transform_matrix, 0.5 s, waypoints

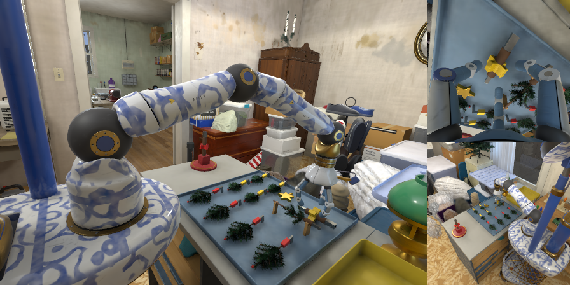R 650 -157 66, 0 -1 -100, -100 -1 0, 66, tips 0 -41 146, 35 21 147, -35 21 147. Base. Camera 7 -445 456, 56 77 -29, 82 -58 5
matrix: 0.012 -1.000 -0.003 0.650 -1.000 -0.012 -0.005 -0.157 0.005 0.003 -1.000 0.066; gripper: 0.066; thumb: 0.000 -0.041 0.146; index: 0.035 0.021 0.147; middle: -0.035 0.021 0.147
base: 0.000 0.000 0.000

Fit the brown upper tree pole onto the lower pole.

matrix: 0.012 -1.000 -0.002 0.651 -1.000 -0.012 -0.006 -0.157 0.006 0.002 -1.000 0.033; index: 0.035 0.020 0.146; middle: -0.035 0.020 0.146
